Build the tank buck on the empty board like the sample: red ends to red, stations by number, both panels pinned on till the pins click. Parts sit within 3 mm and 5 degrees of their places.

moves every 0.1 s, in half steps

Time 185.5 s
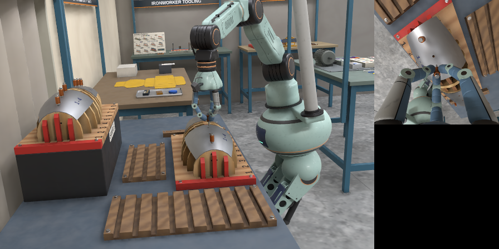C516 R514578552500600499445501583009t500488646i511506646m489506646e556499628

R502514470
R500510491
hold
hold
Ri491494495m511495494
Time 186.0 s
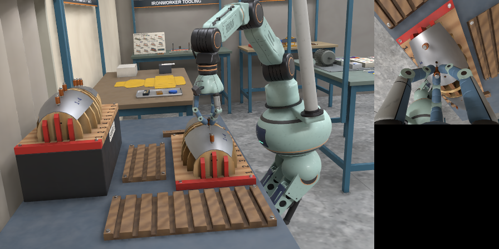C516 R514579550500600498445502583009t500488646i511506646m489506646e556502625

hold
hold
R501508498505500502500t500511495i486491491m515492491
R502514496508500506500t500512494i484491490m516491490
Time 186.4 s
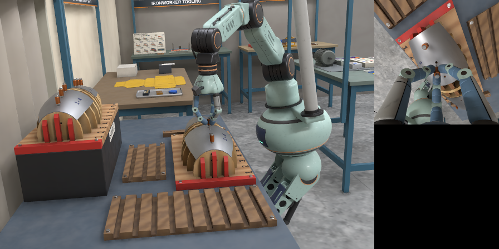C516 R514580550500600500445500583009t500488646i511506646m489506646e556503624

R502516496507500505500
R501514498m516491490
R498514499
R498516499
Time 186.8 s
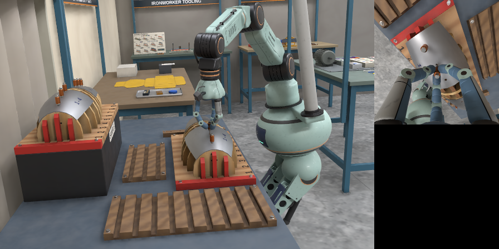C516 R514583549497600503445496583008t500489646i511506646m489506646e556504623

R500518500
R500524500
R500524500
R499526502
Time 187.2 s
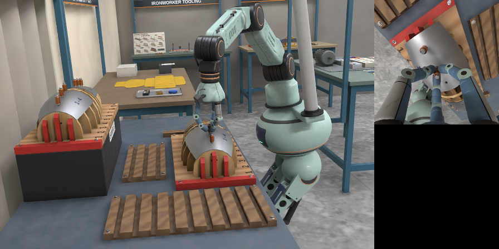C516 R514585549497600502445497583008t500489645i511506645m490506645e556505622

hold
R500522500
hold
hold
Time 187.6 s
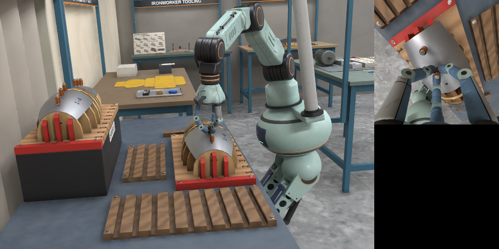C516 R514586549497600502445497583008t500489645i511506645m490506645e556505622

R500508500t500509495i487493493m512493493
R500500500500500500500t500503499i495498498m504498498
R500500500t500499500i501500500m499500500
R500498500t500497500i503501500m498501500
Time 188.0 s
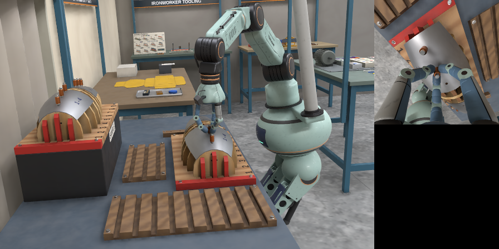C516 R514586549497600502445497583011t500487646i512506646m488507646e556505622

R500488500t500495500i504502500m496502500
R498476504t500490500i508505500m492505500
R498466525
R498462554i505503501m495503501
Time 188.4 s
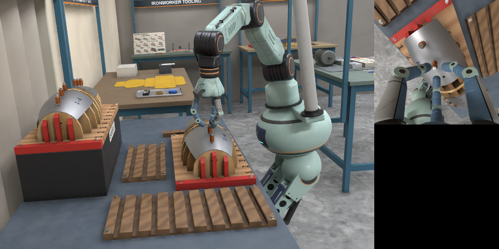C516 R514581553497600502445497583028t500478646i519510646m481511646e557502625

R496474588
R495488616t500500501
R493500626
R487504630501500498500
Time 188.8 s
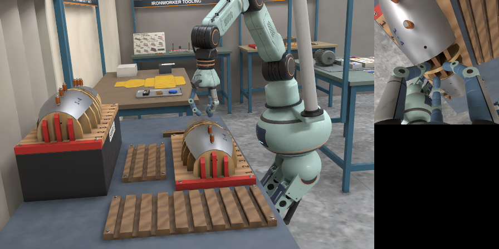C516 R512579578497600501445497583030t500477647i520511647m480512647e559487642

R481510627
R477516626501500498500
R475520627499500497500
R475518622
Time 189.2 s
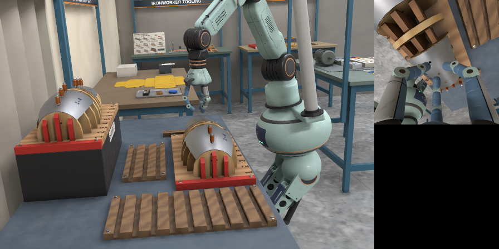C516 R506582605498600500445499583030t500477647i520511647m480512647e561479658

R473518621501500498500
R473518619501500498500
R475520622499500497500
R475522620
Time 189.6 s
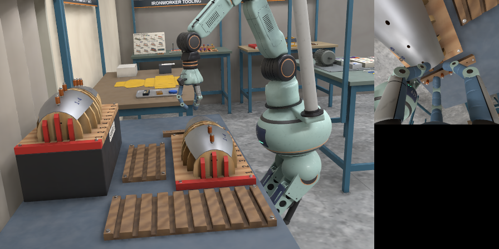C516 R500586632500600499445501583030t500477647i520511647m480512647e563476669

R476538614
R481556603501500498500
R488572578
R492576549
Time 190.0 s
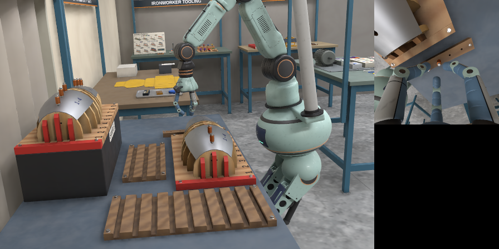C516 R496599652501600499445502583030t500477647i520511647m480512647e558477674

R498558525
R501536513
R500516504
hold
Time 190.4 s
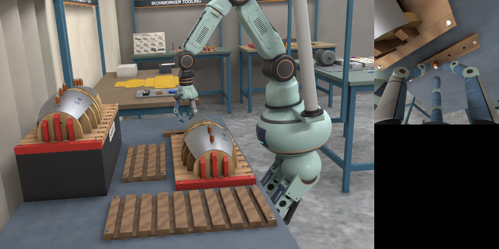C516 R496606655501600499445501583030t500477647i520511647m480512647e552480673

hold
R500500500
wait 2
R500508500
R500516500
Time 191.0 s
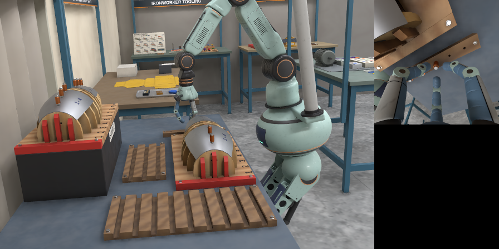C516 R496608655501600499445501583030t500477647i520511647m480512647e552481673

R500526500
R500532500t500506500i495498500m504498500
R502530501
R502520501t500506500i495498500m504497500
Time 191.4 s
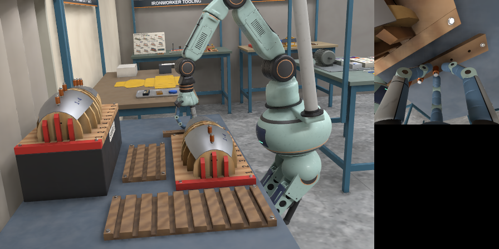C516 R496614655501600499445501583022t500482647i517510647m483510647e548483672

R500508500t500506500i495497500m504497500
R500504500t500506500i495497500m504497500
Rt500506500i495497500m505498500
Ri495497500m505498500
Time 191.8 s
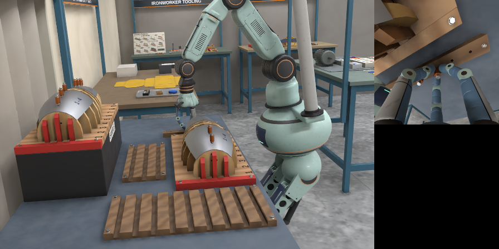C516 R496615655500600499445501583011t500488647i512507647m487508647e547484672

Rt500502499i498499499m501499499
Rt500505497i494497496m505497497
Rt500508495i490494493m509494494
Rt500510495i488493493m512493493
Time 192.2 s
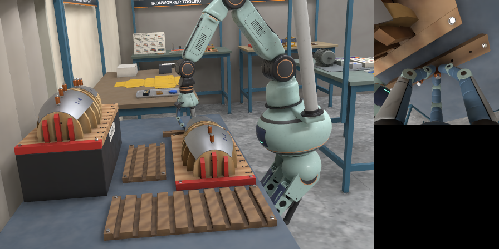C516 R496615655500600499445501583009t500490646i511506646m487507646e547484672

Ri489494494
Ri490494494m511494494
R500498500t500508496
R499490502
R499480502
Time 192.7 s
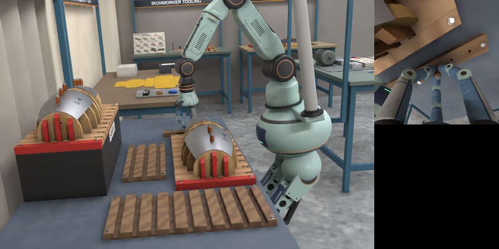C516 R496613655501600499445501583009t500490646i510506646m488507646e548483672

R500470500
R501456498
R500432489
R501410478
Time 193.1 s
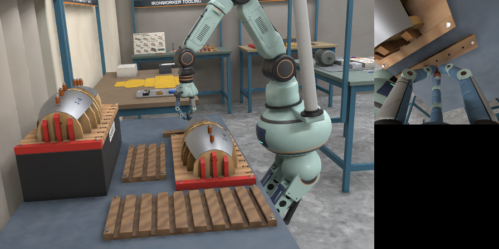C516 R496601654500600499445501583008t500490646i510506646m488507646e554479673

R504396460
R510400437
R519430408
R527460385
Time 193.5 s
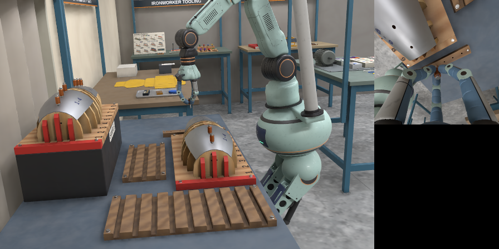C516 R500582637500600500445500583008t500490646i510506646m488507646e565474673

R528478377
R528482372
R530482373
R531482371
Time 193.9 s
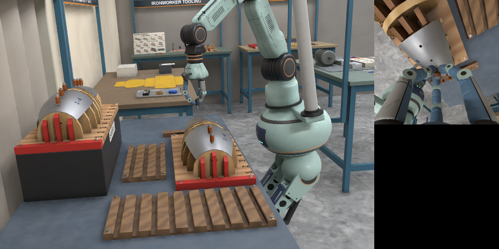C516 R507578610501600500445500583008t500490646i510506646m488507646e564476664

R529484371
R522488370499500502500
R517494368
R511498367
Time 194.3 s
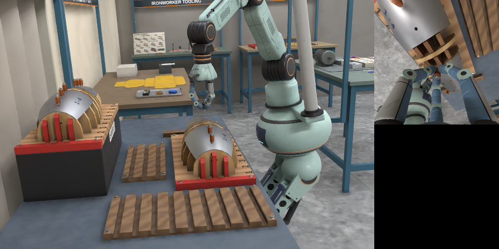C516 R512575581500600500445500583008t500490646i510506646m488507646e561482650

R507500381
R504504401
R502510440
R500516471
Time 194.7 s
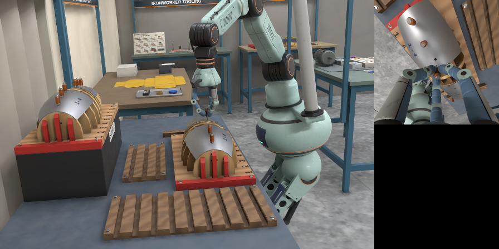C516 R513577563500600500445500583008t500490646i510506646m488507646e558492635

R500512491
R499504497
hold
hold
hold
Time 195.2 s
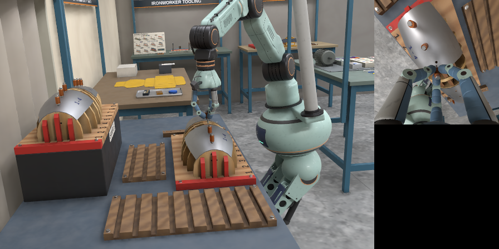C516 R513578562500600499445500583008t500490646i510506646m488507646e557493634

R501508498504500500500t500512493i486491491m516491490
R502516495509500500500t500513493i484490490m518490489
R501518492509500500500
R500516496506500501500
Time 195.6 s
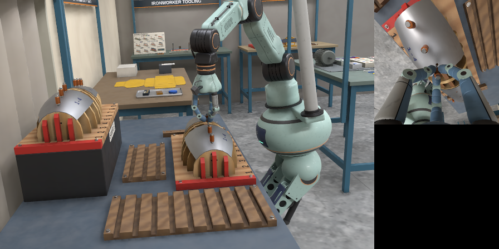C516 R513581561500600505445496583008t500490646i510506646m488507646e556496631

R500516500
R500514500
R501518498
R501522498
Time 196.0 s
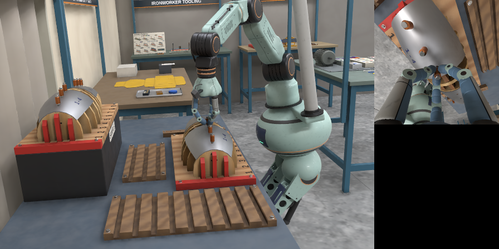C516 R513583561500600505445495583008t500490646i510506646m488506646e556498630

R502526501
R502526501
hold
R500522500
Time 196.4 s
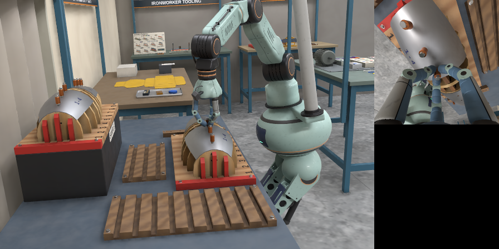C516 R513584561500600505445496583007t500491646i510506646m488506645e556498629

hold
hold
R500526500t500519489i476486483m523487484
R500530500t500521487i474485481m526486482
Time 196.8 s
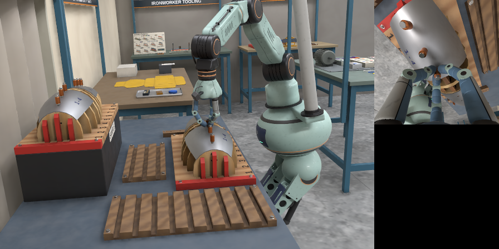C516 R513585561500600505445496583007t500491646i510506645m488506645e556498629

Ri474485480m526485481
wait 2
R500514500
R500510500t500516491i480488487m520489487
R500504500500500500500t500506497i493496496m507496496
R500500500t500499500i501500500m499500500
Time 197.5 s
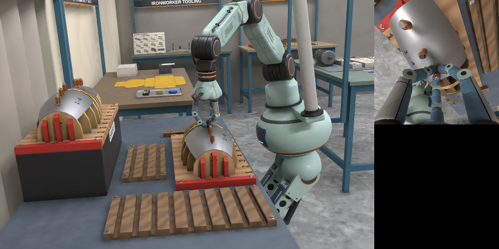C516 R513585561500600505445495583007t500490646i510506645m488506645e556498629

R500500500t500497500i502501500m498501500
R500498500t500495500i504502500m496502500
R500488500t500488500i509505500m491505500
R500474504t500489500i509505500m491506500
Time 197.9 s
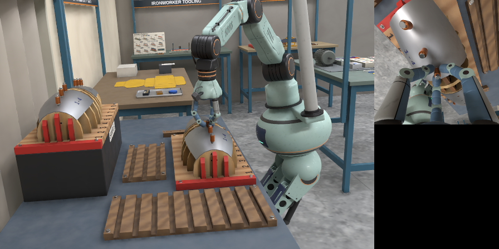C516 R513584561500600505445495583018t500484646i514508646m484509645e556498630

R499462526i506503501m496503501
R497458551t500498500i502501501
R496472588
R494490618
